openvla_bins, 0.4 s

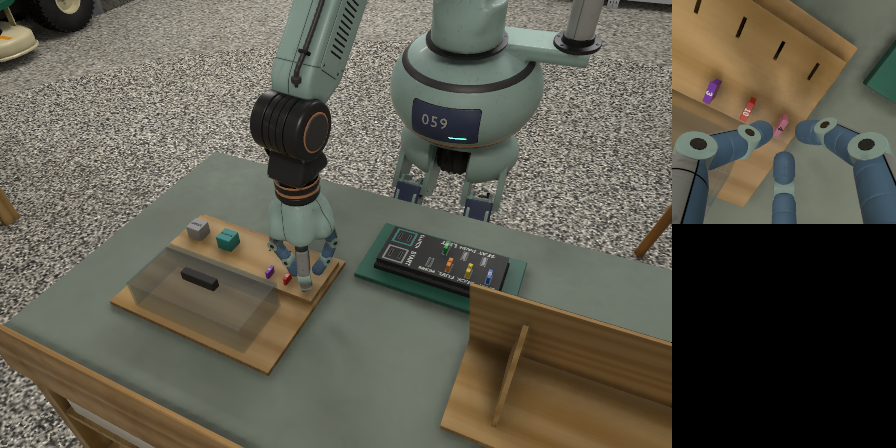R -45 73 761, 3 76 65, 89 27 -37, 21, tips 0 -19 147, 17 9 147, -16 9 147. Base. Camera 1354, -4 -76 -65

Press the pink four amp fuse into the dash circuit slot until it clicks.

128 139 137 128 126 127 38 128 128 128 128 128 128 128 128 128 128 128 128
